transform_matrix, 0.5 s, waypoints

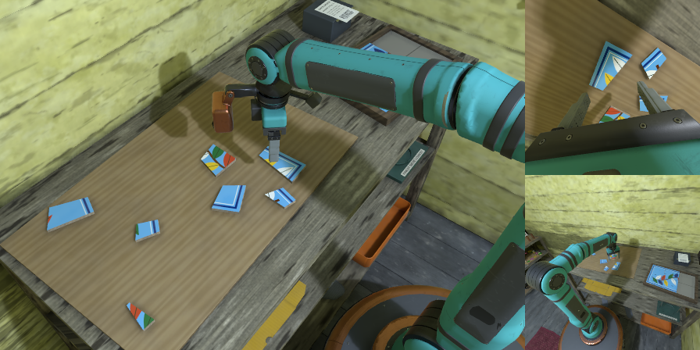R 575 23 96, 0 -1 -100, -76 64 -1, 85. Camera 51 563 856, 47 -46 -76, -70 -72 0
matrix: -0.644 -0.765 0.002 0.575 -0.765 0.644 -0.009 0.023 0.006 -0.008 -1.000 0.096; gripper: 0.085

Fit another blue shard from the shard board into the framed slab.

matrix: -0.752 -0.659 0.004 0.574 -0.659 0.752 0.000 0.162 -0.003 -0.003 -1.000 0.057
